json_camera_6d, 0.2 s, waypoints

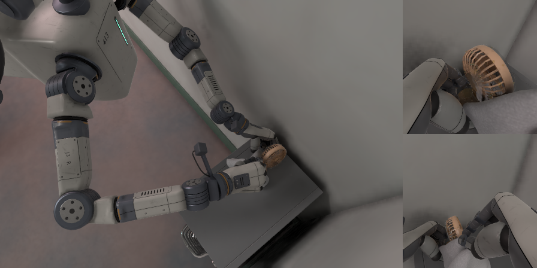R 153 75 735, 38 -21 90, 91 -8 -40, 0, tips 18 39 124, 17 52 126, 6 45 63, -10 43 56, -22 42 51. L 222 84 860, 29 91 29, -96 29 2, 22, tips 15 -21 125, 15 -72 126, 6 -44 66, -10 -41 58, -21 -40 53. Camera 855, -7 -39 -92
{"right": {"position": [0.153, 0.075, 0.735], "rotation": [-0.160, -0.973, -0.164, 0.913, -0.083, -0.400], "gripper": 0.000, "thumb": [0.018, 0.039, 0.124], "index": [0.017, 0.052, 0.126], "middle": [0.006, 0.045, 0.063], "ring": [-0.010, 0.043, 0.056], "little": [-0.022, 0.042, 0.051]}, "left": {"position": [0.222, 0.084, 0.860], "rotation": [0.062, 0.281, -0.958, -0.956, 0.294, 0.024], "gripper": 0.022, "thumb": [0.015, -0.021, 0.125], "index": [0.015, -0.072, 0.126], "middle": [0.006, -0.044, 0.066], "ring": [-0.010, -0.041, 0.058], "little": [-0.021, -0.040, 0.053]}}

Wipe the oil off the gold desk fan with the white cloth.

{"right": {"position": [0.162, 0.060, 0.727], "rotation": [-0.029, -0.970, -0.241, 0.941, 0.055, -0.333], "gripper": 0.000, "thumb": [0.021, 0.077, 0.103], "index": [0.026, 0.015, 0.102], "middle": [0.006, 0.045, 0.062], "ring": [-0.010, 0.043, 0.056], "little": [-0.022, 0.042, 0.051]}, "left": {"position": [0.222, 0.084, 0.860], "rotation": [0.062, 0.281, -0.958, -0.956, 0.294, 0.024], "gripper": 0.007, "thumb": [0.018, -0.056, 0.113], "index": [0.020, -0.039, 0.113], "middle": [0.006, -0.044, 0.064], "ring": [-0.010, -0.041, 0.056], "little": [-0.021, -0.041, 0.052]}}
